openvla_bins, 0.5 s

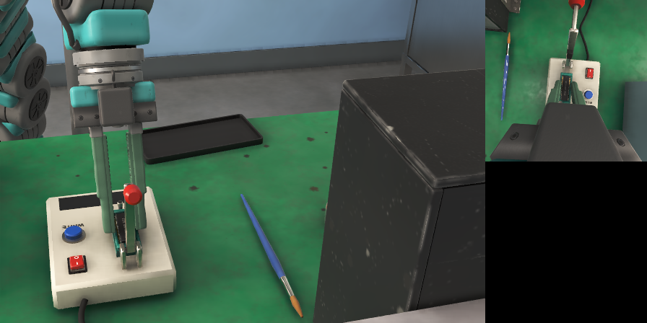R -122 59 724, 7 99 12, -96 10 -24, 20. Camera 1269, 4 -85 -52

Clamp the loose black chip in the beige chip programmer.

133 109 98 112 129 125 83
